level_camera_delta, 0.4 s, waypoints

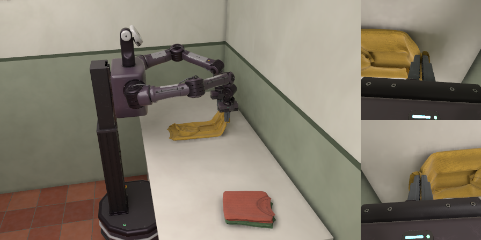R 258 980 1726, -2 99 13, -99 0 -17, 2. L 232 981 1870, 2 99 -14, 99 0 17, 4. Base. Camera 1087, -1 49 87, 100 2 0

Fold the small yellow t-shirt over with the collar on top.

R498498500500500500498 L500498498500500499496 B500500500
